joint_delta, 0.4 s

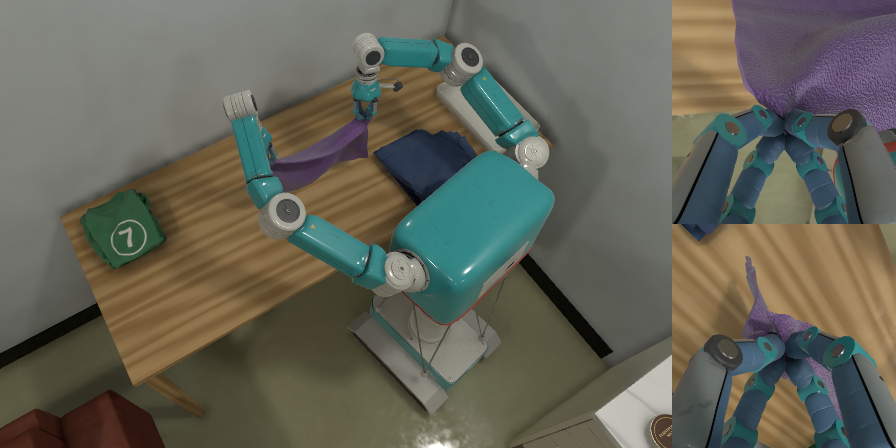R joints 115 30 -66 64 118 -106 -20, 455 -18 1119, -13 12 -98, 6 99 12, 5, tips 0 -8 123, 10 0 123, 0 10 123, -7 0 123. L joints 115 57 -86 57 -60 113 -28, 521 300 1119, -17 -8 -98, 55 -83 -3, 3, tips 0 9 122, 8 0 123, 0 -7 122, -9 0 121. Torso joints 353. Base. Camera -242 729 2351, 35 -32 -88, -67 -74 0

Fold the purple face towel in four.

R485505499524494515507495t500531472i458500454m500459456r541500453 L501510472527517472504497t500468472i460500455m500538457r538500459 B500500500
